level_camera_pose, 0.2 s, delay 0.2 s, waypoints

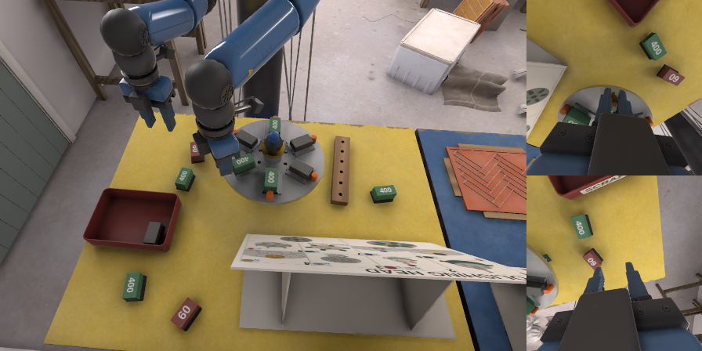R -238 517 490, 0 100 0, -98 0 22, 41. L -80 532 374, 0 100 0, -44 0 90, 14. Base. Camera 645, 1 84 55, 100 -1 0
R441629372500600500402500522041 L480633344500600500456500590014 B500500500

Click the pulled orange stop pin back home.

R441629372500600500403500523041 L480635344500600500456500590000
